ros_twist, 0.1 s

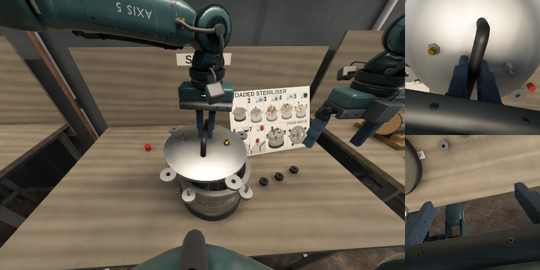R 348 -329 268, -1 1 -100, 0 -100 -1, 110. L 398 -27 268, -1 0 -100, 16 99 0, 14. Base. Camera 117 -5 474, 79 -4 -61, -5 -100 0

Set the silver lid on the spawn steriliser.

right_twist: {linear: {x: 0.000, y: 0.000, z: 0.000}, angular: {x: 0.00, y: 0.00, z: 0.00}}
right_gripper: {position: 0.110}
left_twist: {linear: {x: -0.003, y: -0.056, z: -0.109}, angular: {x: -0.08, y: 0.00, z: 0.53}}
left_gripper: {position: 0.000}
cmd_vel: {linear: {x: 0.000, y: 0.000}, angular: {z: 0.00}}
